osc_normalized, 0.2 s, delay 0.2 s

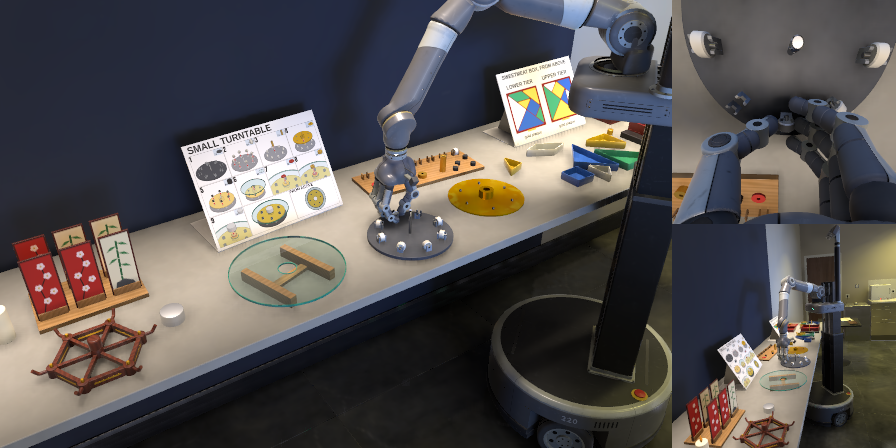R 575 308 39, 0 0 -100, 67 74 0, 19, tips 0 -19 175, 30 15 177, 0 23 179, -30 15 177. Base. Camera 79 1804 972, 35 -77 -53, -92 -40 -4

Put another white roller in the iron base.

[0.001, 0.000, 0.085, 0.000, 0.000, 0.000, 0.65, 0.000, -0.010, 0.001, 0.000, 0.014, 0.000, 0.000, 0.009, 0.001, 0.000, 0.014, 0.000, 0.000, 0.000, 0.000]
